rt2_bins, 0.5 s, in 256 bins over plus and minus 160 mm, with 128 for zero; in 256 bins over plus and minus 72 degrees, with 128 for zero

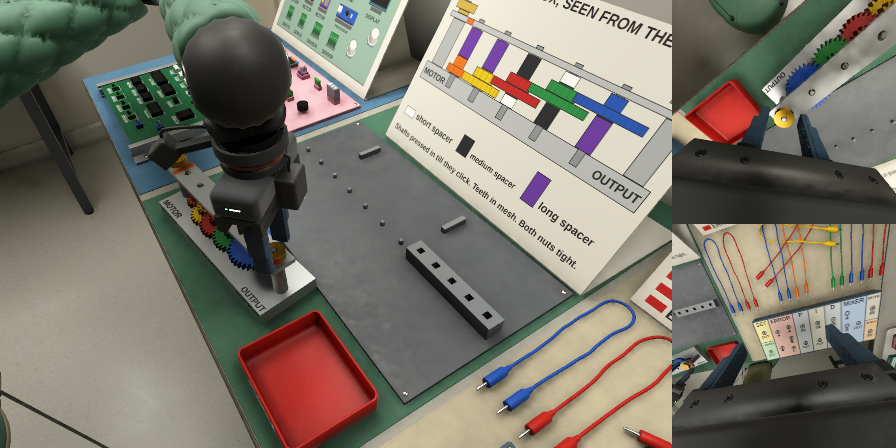R 659 -479 282, 0 0 -100, 0 -100 0, 110. L 531 -73 93, 0 0 -100, 72 69 0, 40. Camera 421 -437 485, 34 63 -70, 86 -51 -4

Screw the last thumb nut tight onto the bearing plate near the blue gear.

0 128 128 128 128 128 128 0 128 128 202 128 128 128 70
